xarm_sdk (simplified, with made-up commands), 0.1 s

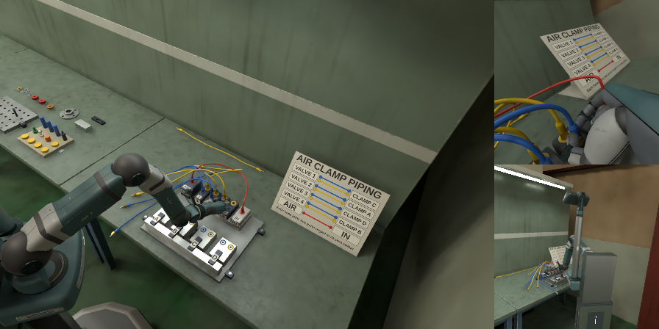R 665 275 88, 42 76 -49, 89 -45 5, 2, tips 18 33 107, 19 57 107, 7 45 62. Base. Camera 427 -562 1156, 27 67 -70, 95 -29 9
arm.set_servo_cartesian([664.5, 275.0, 87.8, 173.7, -60.2, 68.6])
arm.set_gripper_position(21)
arm.move_thumb(17.6, 33.3, 107.0)
arm.move_index(18.6, 56.7, 107.4)
arm.move_middle(6.6, 44.7, 62.4)
base.move(0.0, 0.0, 0.0)

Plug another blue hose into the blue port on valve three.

arm.set_servo_cartesian([665.0, 274.3, 82.5, 176.2, -59.8, 66.2])
arm.set_gripper_position(0)
arm.move_thumb(18.1, 52.8, 96.0)
arm.move_index(22.1, 39.7, 95.9)
arm.move_middle(6.6, 44.7, 64.3)
base.move(-0.1, 0.0, 0.0)
